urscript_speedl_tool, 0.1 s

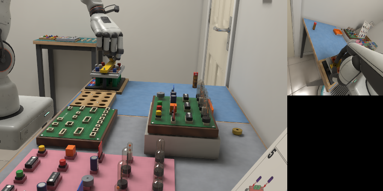R -123 248 1235, 1 100 1, 56 0 -83, 6, tips 24 46 154, 25 86 156, 9 62 97, -14 57 87, -30 57 78. Base. Camera 338, 1 31 95, 100 -4 0

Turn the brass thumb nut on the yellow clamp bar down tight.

speedl(in_tool([-0.003, -0.006, -0.003, 0.06, -0.01, 1.92]), a=5)
rq_move(255)
set_thumb([0.000, 0.000, 0.000])
set_index([0.000, 0.000, 0.000])
set_middle([0.000, 0.001, -0.018])
set_ring([-0.009, 0.010, -0.014])
set_little([0.000, 0.002, -0.012])
set_base([0.000, 0.000, 0.00])
